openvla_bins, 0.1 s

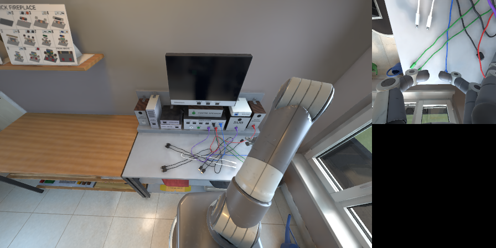R 489 213 882, 7 66 75, 8 -75 65, 19, tips 0 -22 158, 30 125 157, 0 20 160, -30 125 157. Base. Camera 920, 0 -68 -74

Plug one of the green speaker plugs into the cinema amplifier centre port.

132 140 122 128 145 147 32 128 128 128 128 128 128 128 128 128 128 128 128 128 128 128
